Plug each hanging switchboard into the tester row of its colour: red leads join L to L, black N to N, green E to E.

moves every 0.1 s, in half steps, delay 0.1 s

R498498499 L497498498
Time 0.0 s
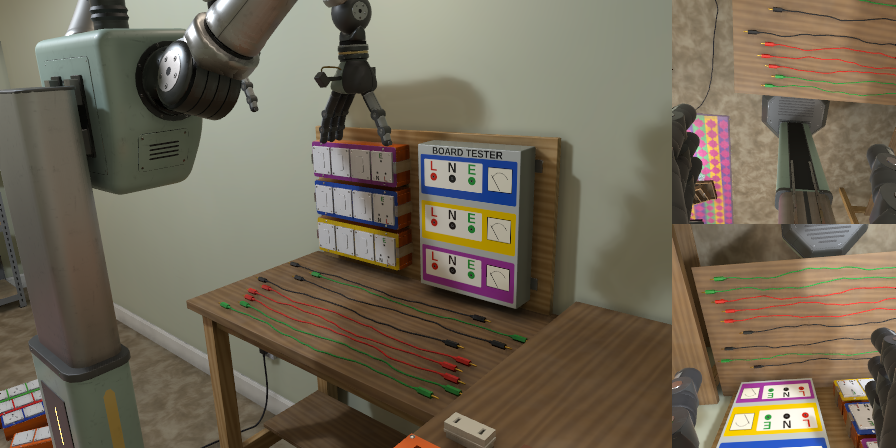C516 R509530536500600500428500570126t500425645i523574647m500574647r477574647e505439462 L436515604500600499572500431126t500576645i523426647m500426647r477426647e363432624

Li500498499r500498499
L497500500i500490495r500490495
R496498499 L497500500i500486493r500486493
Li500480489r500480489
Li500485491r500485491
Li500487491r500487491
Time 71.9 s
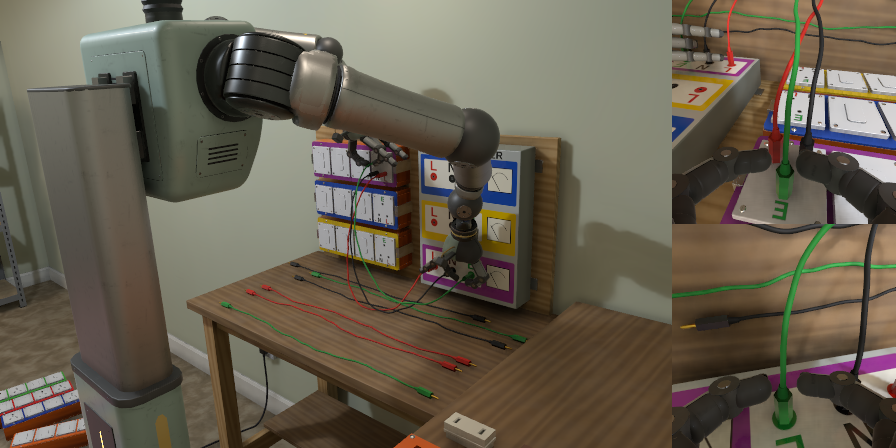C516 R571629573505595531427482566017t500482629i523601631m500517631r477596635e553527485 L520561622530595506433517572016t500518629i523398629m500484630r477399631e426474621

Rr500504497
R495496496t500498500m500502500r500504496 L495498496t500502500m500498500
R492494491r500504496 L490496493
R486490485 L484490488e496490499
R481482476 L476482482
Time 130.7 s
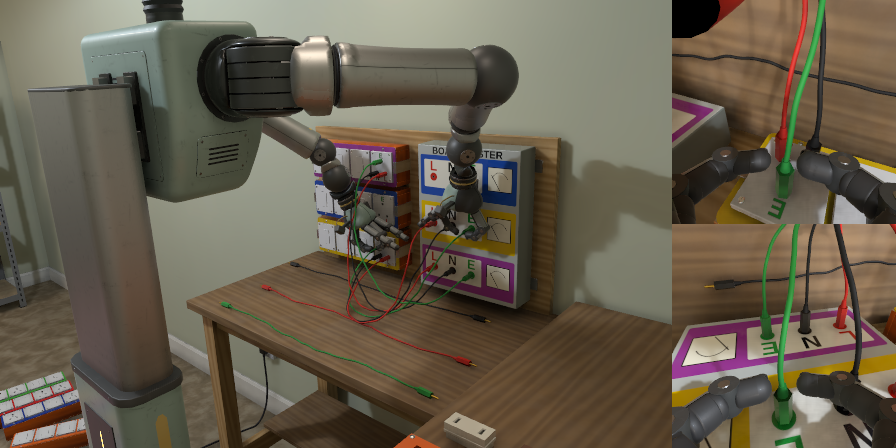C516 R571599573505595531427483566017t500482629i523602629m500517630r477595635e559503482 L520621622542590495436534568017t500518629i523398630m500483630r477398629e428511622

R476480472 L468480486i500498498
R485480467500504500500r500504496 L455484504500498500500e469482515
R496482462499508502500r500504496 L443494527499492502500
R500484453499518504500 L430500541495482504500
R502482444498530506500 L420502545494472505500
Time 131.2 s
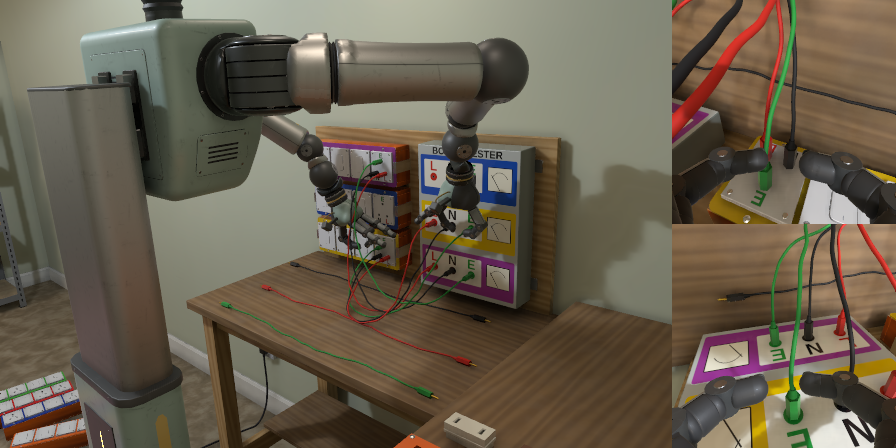C516 R568595565506595530429483569021t500480629i523602629m500518631r477599633e560500474 L510618622542591496433534567021t500520629i523399631m500481631r477398629e419507626

R504482438497534508500 L415500541494466505500
R505484436497536508500 L413500537492466507500e438494514
R504490438498536506500e501494461 L413500533494466508500e446492510
R504496438496534505500 L416500530494466508500e445494507
R501502438495534506500 L415502527492466507500e442498504
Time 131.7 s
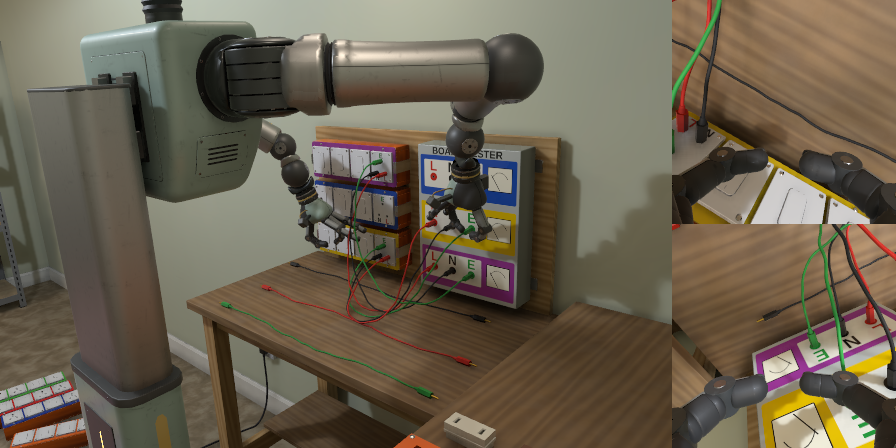C516 R569591549509596526455480587021t500479629i523602629m500519631r477599633e561499460 L487619634537593502415533541021t500520629i523399631m500481631r477398629e401506631

R497508440497536508500 L413506523492466507500e443496503
R495512446498536506500 L417504518495466506500
R493520445497534508500 L418504517495466506500
R491528448497534508500 L423506513492466507500
R488534452497536508500 L424508509492466507500
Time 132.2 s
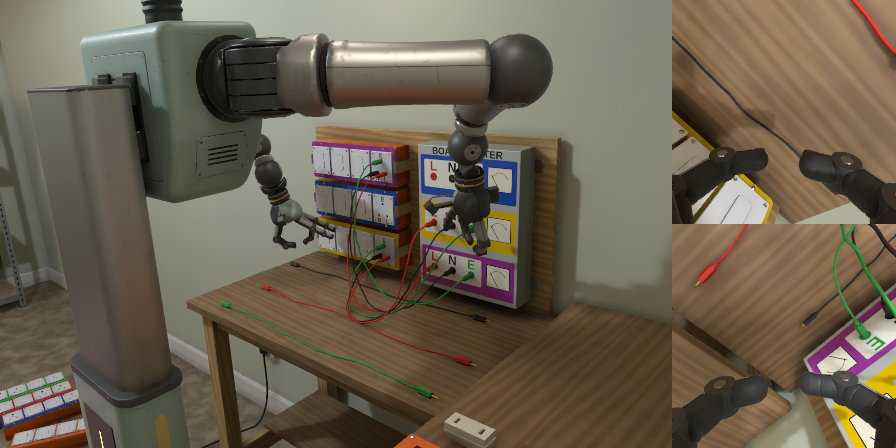C516 R569594533511597520488481597021t500479629i523602629m500519631r477599633e560501449 L465620640530595507405529509021t500520629i523399631m500481631r477398629e384505632

R484540458498534506500 L432510505494466508500
R483546463498534506500 L436512502494466508500
R483552465495534506500 L443512500495468506500e478500496
R483556470497534508500 L446514495494468505500e485500497
R480562473498536506500 L454516491492466507500
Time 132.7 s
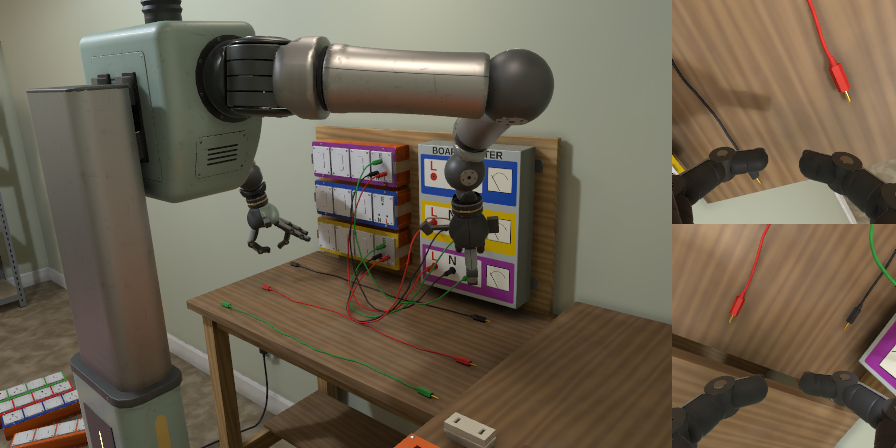C516 R565606522510599514522484596021t500479629i523602629m500519631r477599633e559506444 L446624642521597509405522476021t500520629i523399631m500481631r477398629e373506630

R478564476498534506500 L463520485494466508500
R477568481498534506500e499530519 L473524480494466508500
R482566484498534506500e499528524 L485524477494466505500
R485568487498536506500 L496530472494466505500
R487564491498534506500 L505532466495468506500
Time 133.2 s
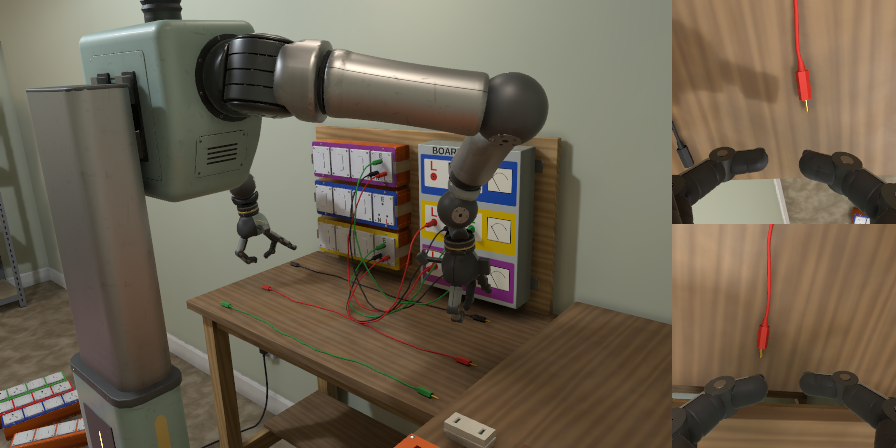C516 R559625516508599508554489584021t500479629i523602629m500519631r477599633e558514447 L437630638511599508417514445021t500520629i523399631m500481631r477398629e373509630

R490552493498528506500 L515530466495474506500
R494540495499518504500 L520526470495482504500
R498528496500510500500 L519520474497490500500
R498518496 L515516479
R498506496 L507508488
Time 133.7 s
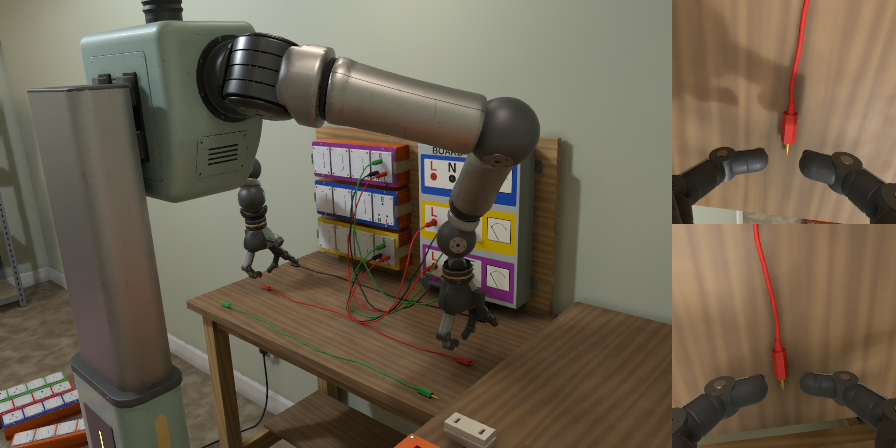C516 R558639515505600505571493570021t500479629i523602629m500519631r477599633e557521451 L441638630506600505431508428021t500520629i523399631m500481631r477398629e382515630

L501502496
R498498499
hold
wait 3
L501498498
hold
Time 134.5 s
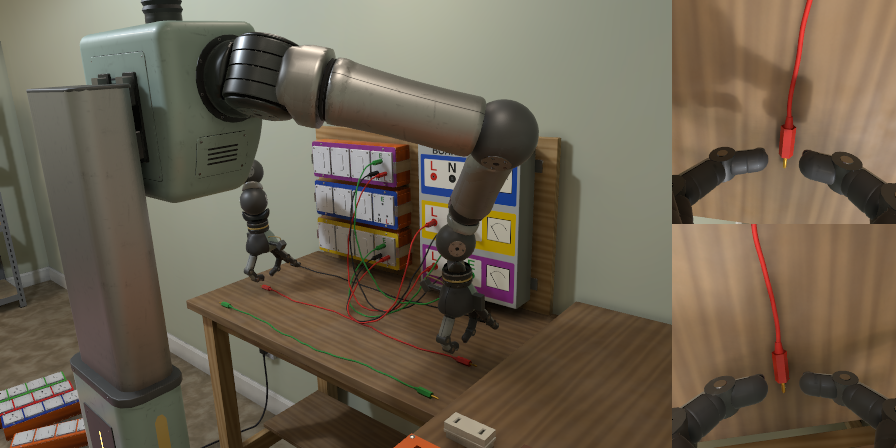C516 R558640514506600505571492570021t500479629i523602629m500519631r477599633e557522451 L442639629506600505431508428021t500520629i523399631m500481631r477398629e383516630

hold
L498498499
hold
R498506499 L498504499e512498501
R498516499500498500500 L500512497
R498524499 L501520496502500501500
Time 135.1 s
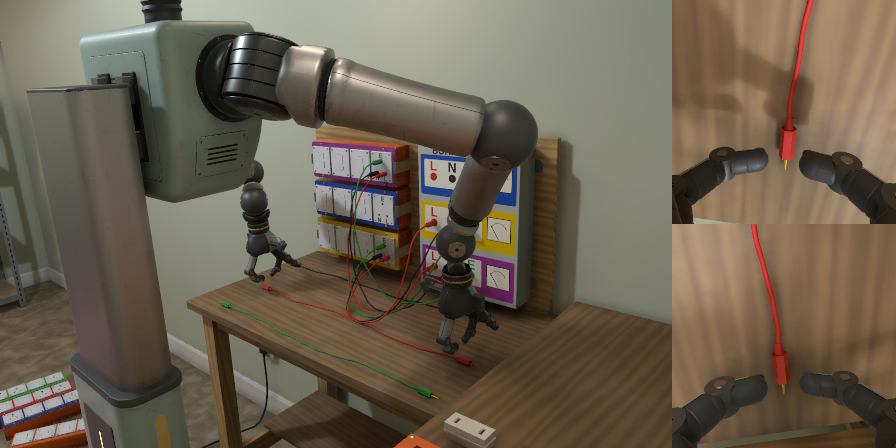C516 R558641514506600505571492570021t500479629i523602629m500519631r477599633e557522451 L442640628506600505431508428021t500520629i523399631m500481631r477398629e384516630

R497526500502498501500 L498526496
R497524500 L500524497
R498520499 L498520496
R498516499 L498516499
R498512499 L498512499
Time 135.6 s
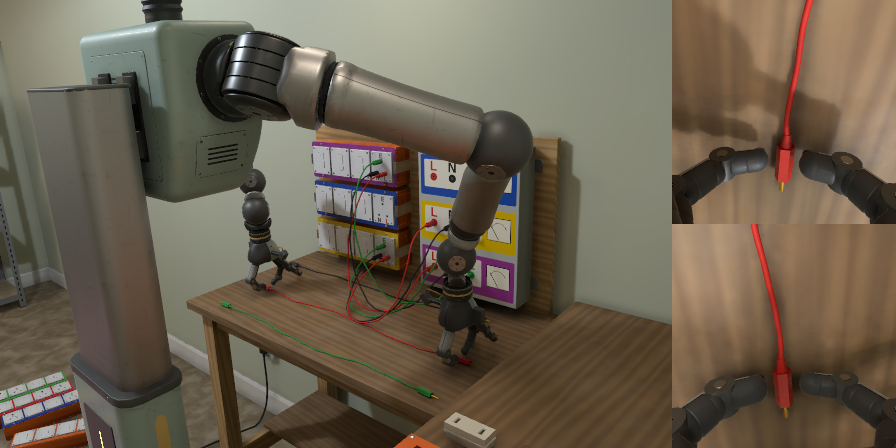C516 R558648514505600506570492571021t500479629i523602629m500519631r477599633e556526453 L442647628505600506431508428021t500520629i523399631m500481631r477398629e387520629

R498508499 L498506499
L498502499
hold
hold
Rt500504500m500496500 Lt500496500i500498498m500503500
Rt500505500m500495500 Lt500495500m500505500
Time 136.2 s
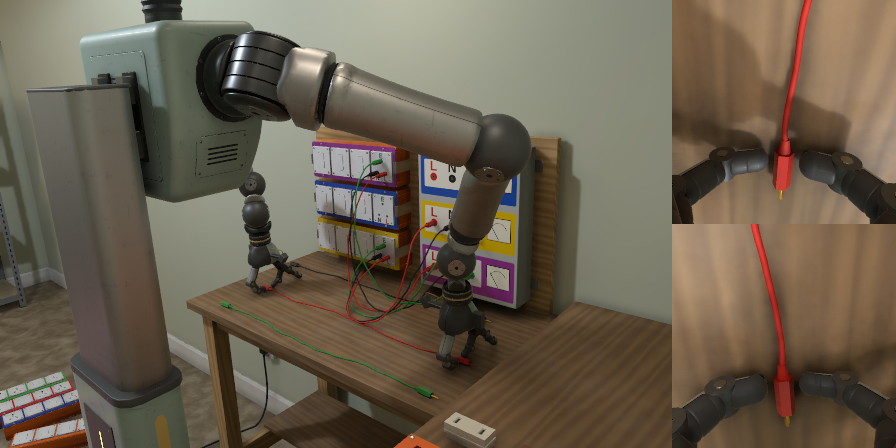C516 R557649514505600506570492571021t500479629i523602629m500518631r477599633e556527454 L442648628505600506431508428021t500520629i523399631m500481631r477398629e388521629

Rm500495500 Lt500495500
Rt500504500m500495500 Lt500496500m500505500
Rt500503500m500495500 Lt500497500m500505500
Rt500503500m500495500 Lt500497500m500505500
Rt500502499i500500501m500494497r500504497 Lt500497500m500502500
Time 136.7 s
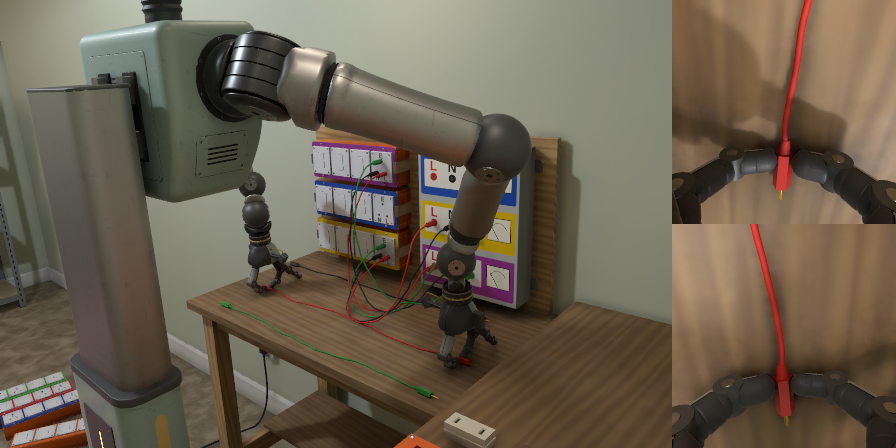C516 R557649514505600506570492571010t500485629i523602629m500512631r477599633e556527454 L442648628505600506431508428009t500514629i523400632m500488631r477398629e388521629

Ri500498502r500502498 Lt500498498i500498498m500505497r500501501
Rt500503498i500497503m500494496r500501499 Lt500497498i500499499m500506497r500502502
Ri500496504m500494497 Lm500507497
Ri500496503r500497502 Li500500499m500506497
Ri500498502m500495498 Lr500501501
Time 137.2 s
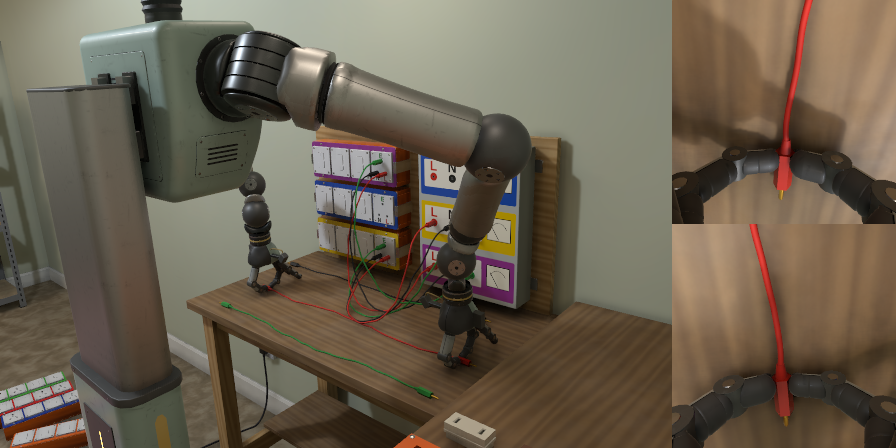C516 R557649514505600506570492571008t500485629i523600632m500511630r477600631e556527454 L442648628505600506431508428006t500513629i523401633m500489631r477399631e388521629

Li500499499r500501501
Ri500499501r500499501
Ri500501499
R498496499 L498498499
R498492499 L498492499
R498486499i500499500e504490505 L500484497
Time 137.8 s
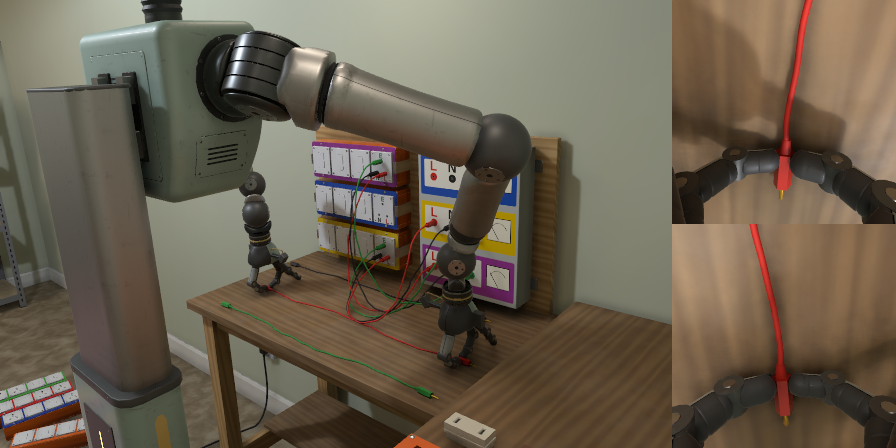C516 R557649514505600506570492571007t500485629i523598633m500510630r477597634e556527454 L442648628505600506431508428006t500513629i523404635m500489631r477400632e388521629

R497476500 L501474498
R501466498500498500500t500504498i500497502m500494497r500499501 L508468493500502500500t500496498m500508496r500501501
R506460495500496500500t500505498m500493497 L517462483500504497500
R510452493500488500500i500498502m500492496r500498501 L527454477500510493500t500495497i500498498m500509495
R512440497501476498500t500506497m500491495r500498501 L532446477501522488500e491472506
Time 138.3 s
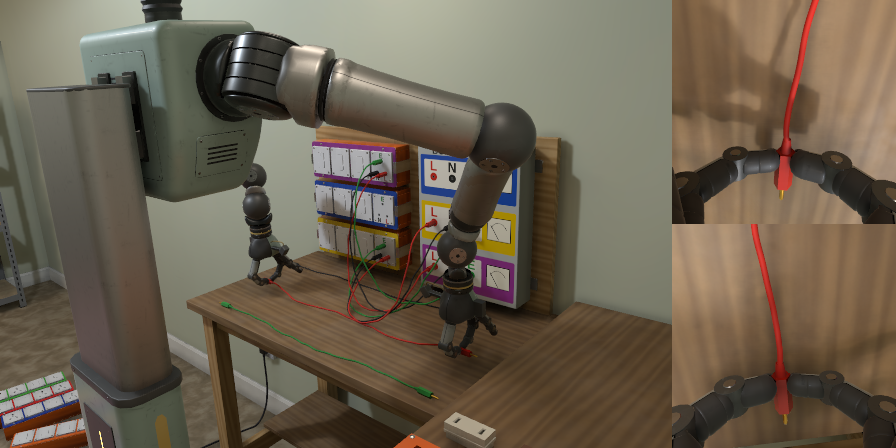C516 R558642514505600506569492572006t500486629i523596634m500510631r477597634e557522452 L444641626506600506430508430006t500513629i523404635m500490631r477401632e386518630

R512430501502470497500i500498502m500490495r500498501 L532440484502528484500t500494497i500498499m500511494r500501501e481464506
R512424507501468498500t500507496m500489494r500499501 L532436491503530482500
R512418514501466498500 L531434498501530481500t500493496m500512493
R510416520501466498500t500508496i500498501m500488493r500499501 L533434502500530483500t500492496i500499499m500513492r500501501
R505418526501468498500t500509495m500487492r500498501e508458503 L532436507500530483500t500491495i500502501m500514491
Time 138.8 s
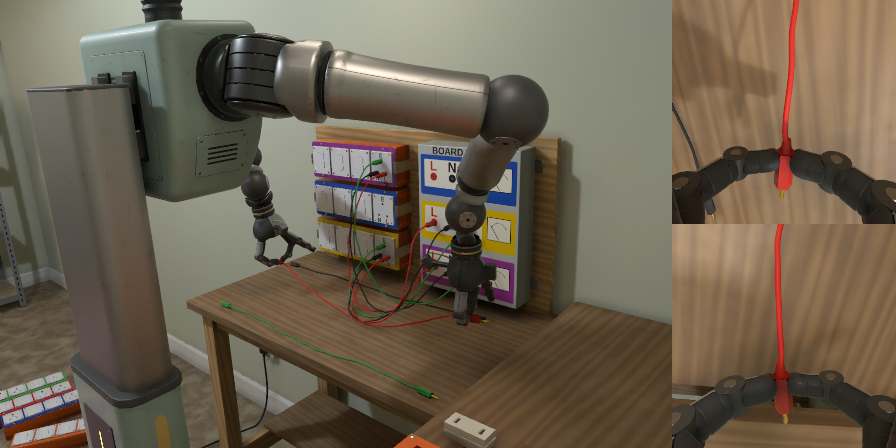C516 R562623516505599509547490588006t500486629i523594636m500510631r477594636e558512446 L454625623522597504416521449006t500513629i523403634m500490631r477402633e379509630

R505414534504468498500 L534436511501532481500
R503416537501468498500t500509495i500499501m500485491r500498501 L533442512501530481500i500504503m500516490r500501501
R499418542501468498500 L535446513501530481500t500490494i500504503
R496420549501468498500t500510494i500498501m500484490r500499501 L537452515503530482500i500504503m500517489r500501501
R492422554501466498500t500511493i500498501m500483489r500499501 L539458514502530484500t500489493i500503502m500518488r500501501e506486502
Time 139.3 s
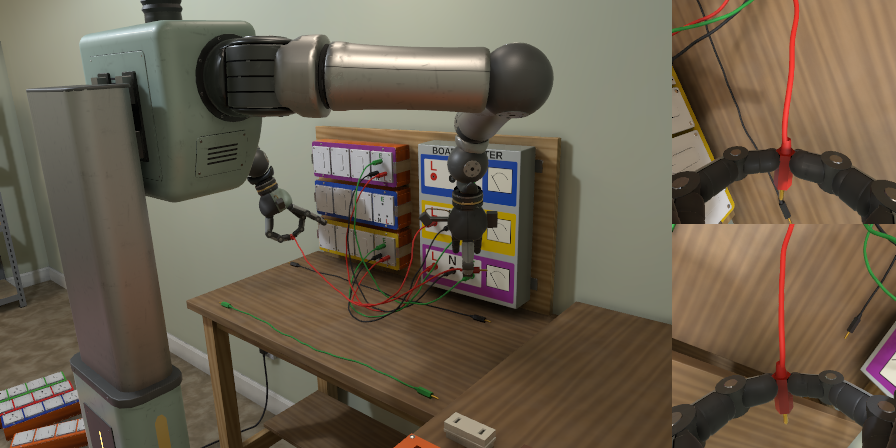C516 R563600525503599513518487598005t500486629i523593637m500510631r477592637e560503448 L464608625539592497410537476005t500513629i523407636m500490631r477403634e371503630

R489428559501466498500 L542462514500530483500e510488503
R486434562504468498500t500512493i500499501m500482488r500498501 L545468513501530481500t500488493i500502501m500519487r500501501e515494503
R484440565503468500500m500481487r500498501e500460560 L546474509501530481500i500502501m500520486e522498504
R482444569501468498500e498450570 L551478505501530481500
R479448572502468497500t500513492i500498501m500479486r500499501e495462571 L553484502501530481500t500487492i500501501m500521485r500501501
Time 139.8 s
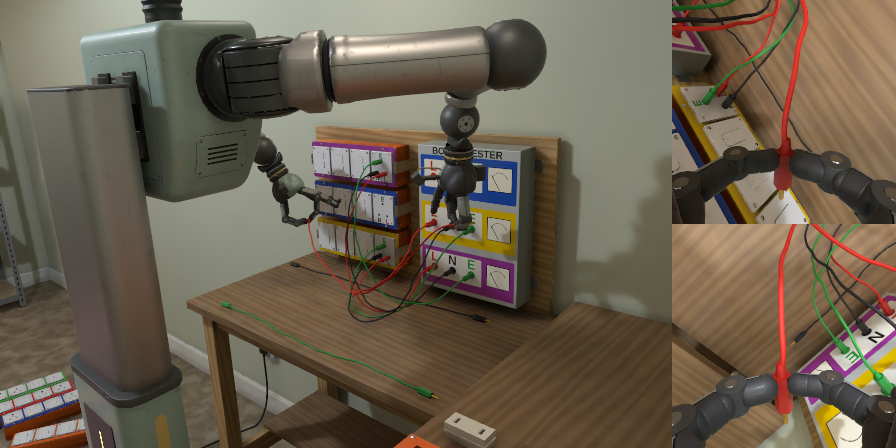C516 R560581543500599515486485598005t500487629i523590639m500510631r477590639e561493460 L477598629551585485415552502005t500513629i523411639m500490631r477405635e374501630

R477458572502468497500e491464570 L553492499500528483500i500501501m500522484
R477466572503468500500t500514491i500498501m500478485r500498501e485458574 L556496494501530481500
R478470573503468500500t500514490m500478483r500498501e483468574 L560500490501530481500t500486491i500502501m500523483r500501501
R477478572502468497500e481482573 L562504484503528482500
R477484572504468498500t500515490i500498501m500476482r500499501 L565506479503530482500t500485490m500524482r500501501
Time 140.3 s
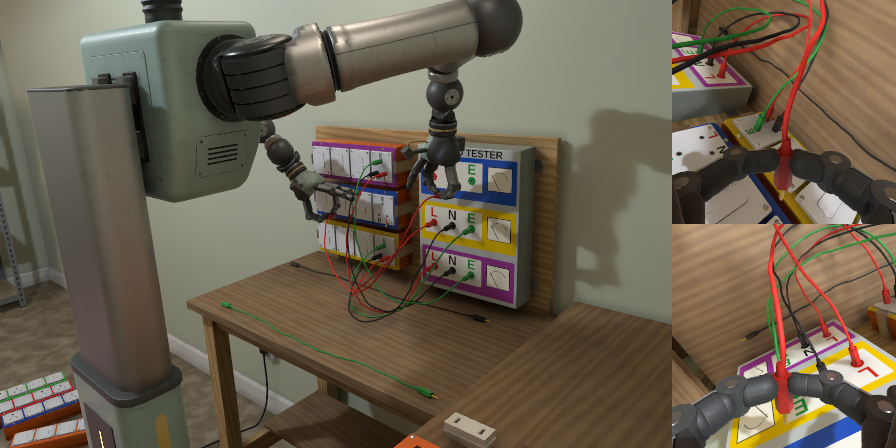C516 R554570564497599517456483588005t500487629i523588640m500510631r477587640e558482479 L493596628559575469429566526005t500513629i523412640m500490631r477406636e386503632

R480490567503468500500 L566508474501530481500i500502501m500525481
R481496566504466498500t500516489i500498501m500475481r500498501 L571508468501530481500t500484489m500526481r500501501
R486502557504472498500 L565506466502524484500t500483488i500502501m500526480
R488504546501480498500t500517488i500498501m500474479r500498501 L557504463501520488500m500527479
R493504530501488498500 L543502469502512494500t500482487i500502501m500528478r500501501
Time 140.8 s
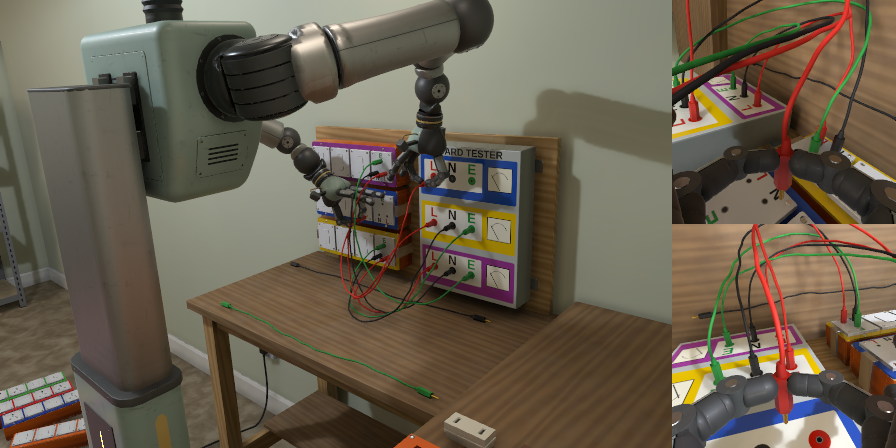C516 R549568583493598518431482571005t500487629i523586641m500510631r477585641e552481497 L512598621560566454451575544005t500513629i523415641m500490631r477407637e404510630

R496502519t500517487i500498501m500473478r500498501 L532498474
R498502509 L519498481i500502501m500529476
Rt500518487i500498501m500472477 L507498490t500481486
Rt500519486m500471476r500499501 Li500502501m500530475r500501500
hold
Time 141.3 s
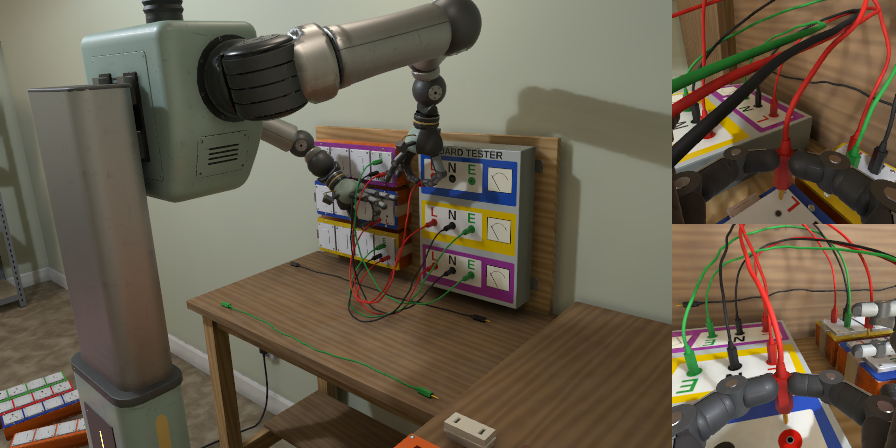C516 R549569589493598518428482567005t500487629i523584642m500510631r477584642e549481503 L520599616559564452456576547005t500512629i523417642m500490631r477408638e412512628

Rt500519485i500498501m500470474r500498501 Lt500480485i500502501m500531473r500502501
Lm500532472r500505503
Lt500479484i500502501r500507504
Rt500520484i500498501m500469472r500498501 L498498496m500532471
Lt500479483i500502501m500533470r500505502
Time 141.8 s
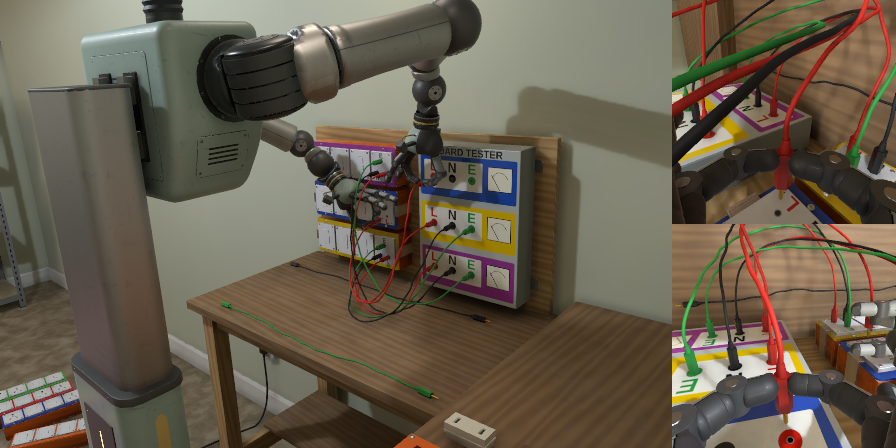C516 R549569589493598518428482567005t500487629i523582643m500510631r477581643e549481503 L519599616559564452456576547005t500512629i523419643m500490632r477413641e412512628

Rt500521483i500497502m500468470r500498501 Lt500478483i500502501m500533469r500504502
Lt500478482m500534468r500505502
hold
hold
R501496498i500499500m500467469r500498501 L503496500
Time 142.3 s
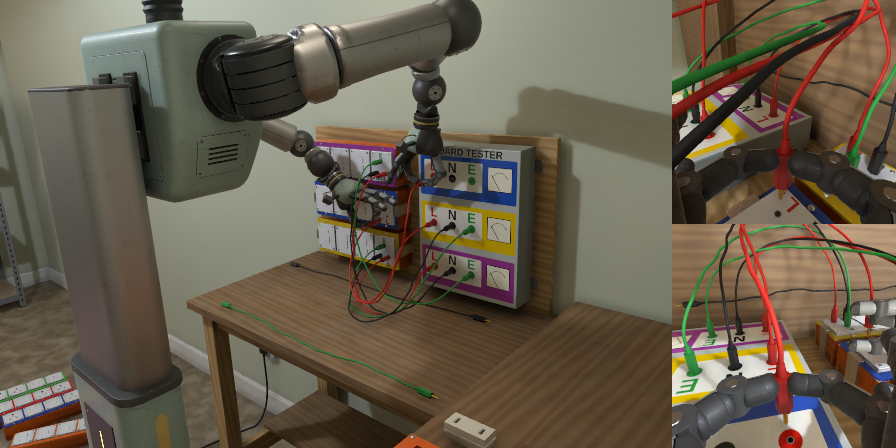C516 R549569589493598518428482567005t500487629i523579645m500510631r477580644e549481503 L519599616559564452456576547005t500512629i523421644m500490632r477421644e412512628

R502494501 L505496504
R502494504500498500500 L505496504498502499500i500502501r500501501
R504496505 L505498504
R504498505 L505498504
R503498502501500498500 L506498505
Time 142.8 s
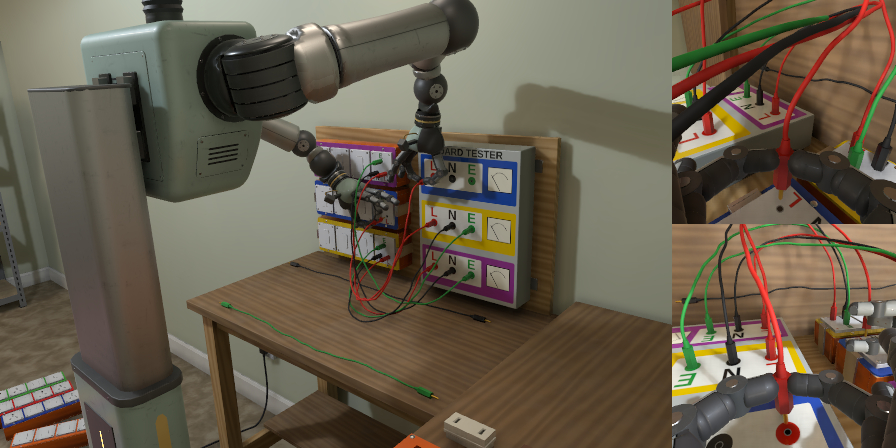C516 R550568590492598518427482566005t500487629i523578645m500510631r477578645e548481504 L521599617559564450456577547005t500512629i523422645m500490632r477422645e413512628

R503498502 L506498505
R505498504 L505498504
R506498505 L505496504
R506498505 L506498505
R506498505 L505498506
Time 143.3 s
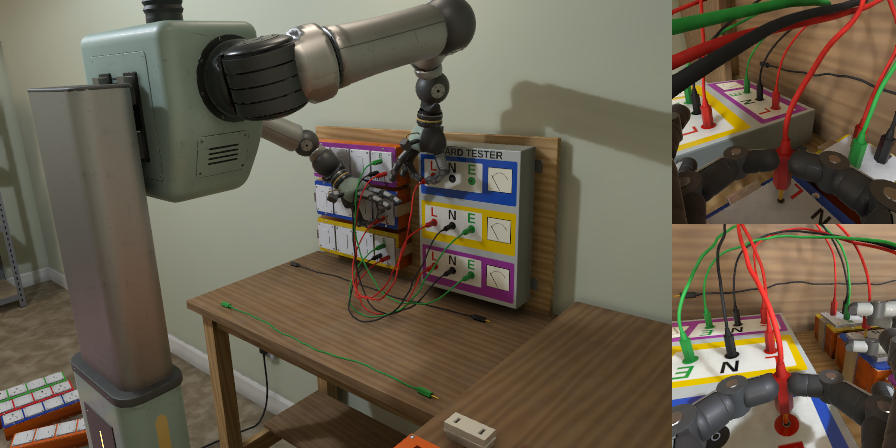C516 R551568592493598518427483566005t500487629i523578645m500510631r477578645e548481506 L523599619559564450456577547005t500512629i523422645m500490632r477422645e415513627

R506498505 L505498506
R508498506 L508498506
R510500507 L510498507
L510498507
hold
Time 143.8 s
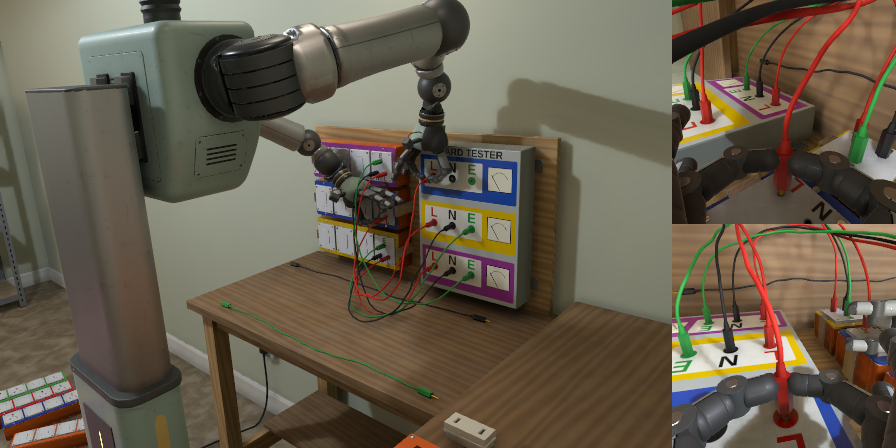C516 R553568593493598518427483566005t500487629i523578645m500510631r477578645e546482508 L524599621559564450456577547005t500512629i523422645m500490632r477422645e418513626

hold
hold
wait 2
R503500500t500517488m500473479 L503498500t500483487m500528477
R501500498t500506496m500489494 L501498498t500494496m500511494
R498500493506502495500t500499500m500499500 L495498494504494495500t500501500m500501500e481496506
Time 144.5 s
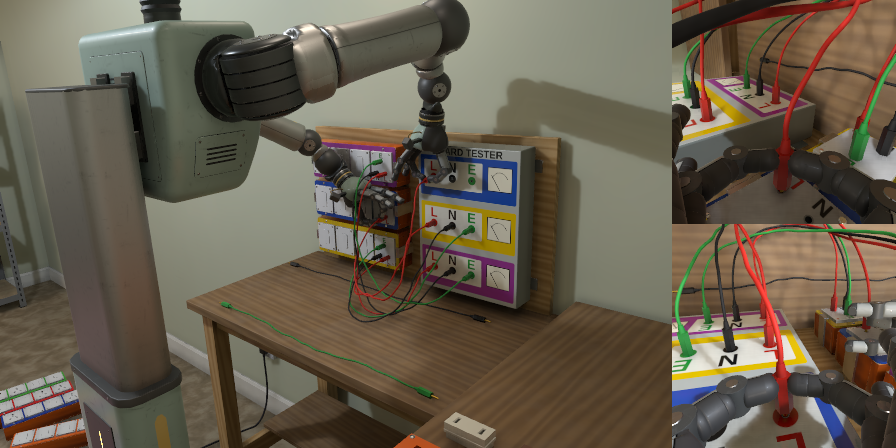C516 R553568594493598518427483566005t500487629i523578645m500510631r477578645e546482508 L524599621559564451456577547005t500512629i523422645m500490632r477422645e418514626

R491502488510504490500m500501500 L491498488509488492500m500499500
R489504484513502490500t500499500 L492500484509486492500t500501500
R489506484513502490500t500499500m500501500 L493500482509486492500t500501500m500499500
R491506488512502491500t500497500m500502500e511500478 L495500484508488493500t500503500m500497500
R493504490509502492500t500494500i500508496m500505499r500508496e507502488 L498500486505490494500t500506500i500492496m500494499r500492496
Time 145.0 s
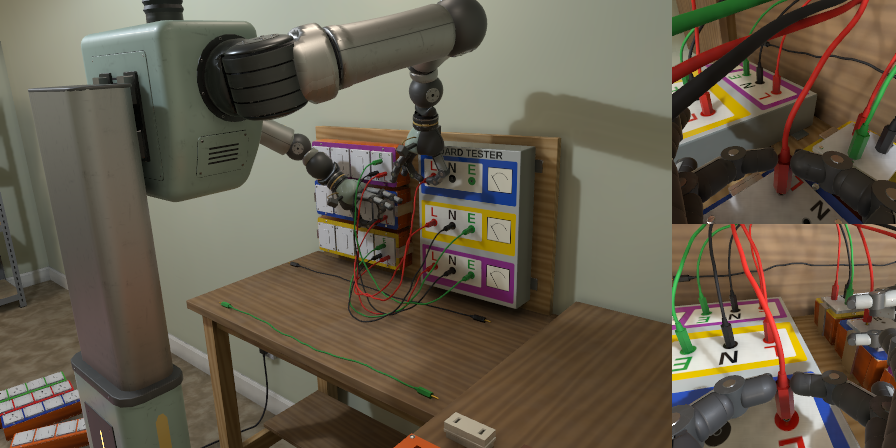C516 R551569592502596527427483566009t500485629i523578645m500512632r477578645e551482500 L523599619568562462456576547008t500514629i523422645m500488632r477422645e409513629

R496500495t500496500i500514493r500514492e502504497 L500500493504492495500i500485491m500496499r500486492
Rt500499500i500514492m500503499r500517490e500504500 Lt500503500i500481488m500498499r500483489
Ri500513491r500513491 Lt500499500i500484490r500487491
Rt500503500i500513490m500498500r500513490 Lt500496500i500487491m500502500r500486490
Rt500506500m500495500 Lt500494500m500505500
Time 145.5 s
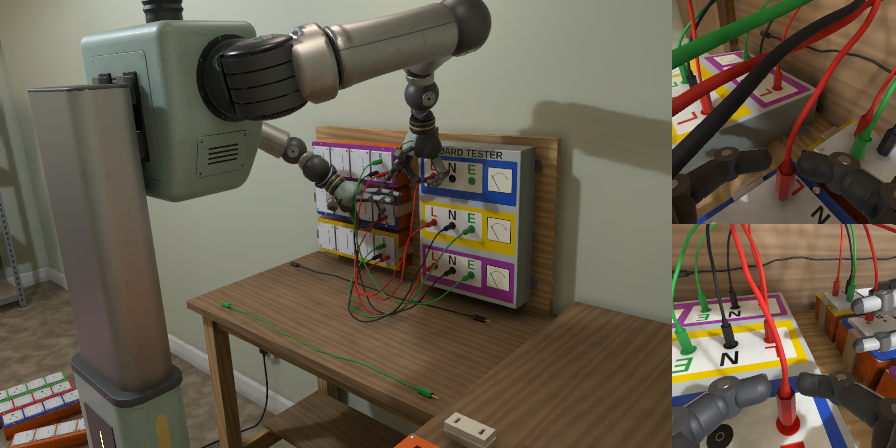C516 R551569592505595530427483566016t500482629i523594636m500516630r477595635e552482498 L523599618572561467456577547016t500518629i523402633m500484631r477405635e406514629

Lm500505500
Rm500495500 Lt500496500m500505500
Rt500503500m500495500 L498498499t500501500m500505500
Rt500503500m500495500 Lm500505500
Rt500504500m500499500 Lm500506500
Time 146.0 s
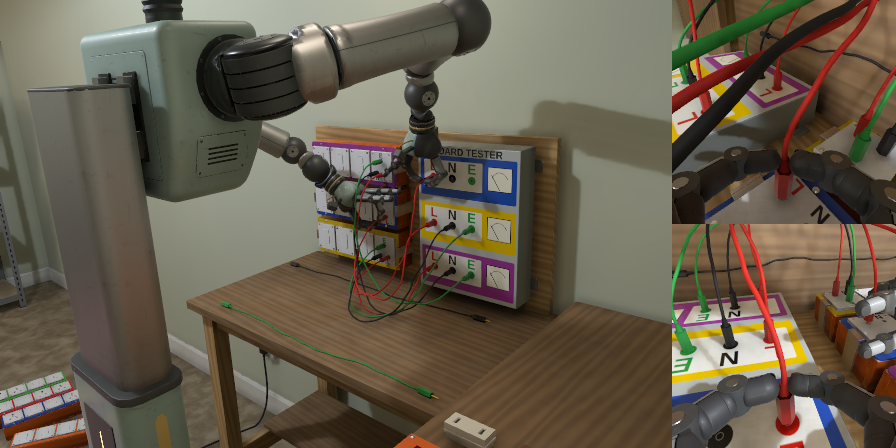C516 R551569592505595530427483566004t500488629i523602629m500510631r477602629e552482498 L523599618572561466456577547005t500514629i523398630m500491631r477398630e406514629

Rt500502498i500499500m500495497r500499501 Lt500498498m500504497
Rt500507495i500496504m500488492r500495504 Lt500493496i500502502m500508494r500503502
Rt500511492i500494505m500481487r500494505 Lt500492496i500506505m500509493r500507506
Ri500494505m500480487r500494505 Lt500491496i500508507m500510493r500509507
Rt500511493i500494505m500481488r500494505 Li500508506r500507505
